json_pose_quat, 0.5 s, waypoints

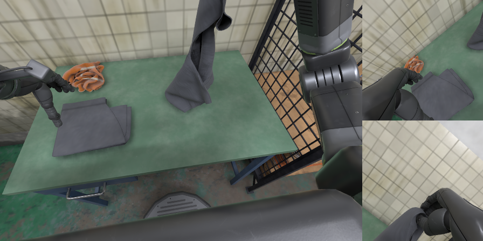R 534 -172 1305, 54 6 -84, 83 10 54, 0, tips 20 45 121, 20 61 125, 4 50 127, -12 50 122, -27 88 110. L 380 261 1093, 0 0 -100, -100 0 0, 96, tips 15 12 123, 21 -106 124, 4 -106 125, -13 -107 122, -28 -104 102. Base. Head -9 56. Camera 67 -10 1424, 54 -8 -84, -15 -99 0
{"right": {"position": [0.534, -0.172, 1.305], "rotation": [0.188, 0.637, 0.717, 0.211], "gripper": 0.000, "thumb": [0.020, 0.045, 0.121], "index": [0.020, 0.061, 0.125], "middle": [0.004, 0.050, 0.127], "ring": [-0.012, 0.050, 0.122], "little": [-0.027, 0.088, 0.110]}, "left": {"position": [0.380, 0.261, 1.093], "rotation": [0.001, 0.707, -0.707, -0.001], "gripper": 0.096, "thumb": [0.015, 0.012, 0.123], "index": [0.021, -0.106, 0.124], "middle": [0.004, -0.106, 0.125], "ring": [-0.013, -0.107, 0.122], "little": [-0.028, -0.104, 0.102]}, "base": [0.000, 0.000, 0.000], "head": [-0.149, 0.978]}

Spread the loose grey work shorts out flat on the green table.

{"right": {"position": [0.531, -0.163, 1.379], "rotation": [0.212, 0.629, 0.709, 0.239], "thumb": [0.020, 0.073, 0.105], "index": [0.020, 0.044, 0.118], "middle": [0.005, 0.036, 0.119], "little": [-0.028, 0.088, 0.110]}, "left": {"rotation": [0.000, 0.707, -0.707, 0.000]}}
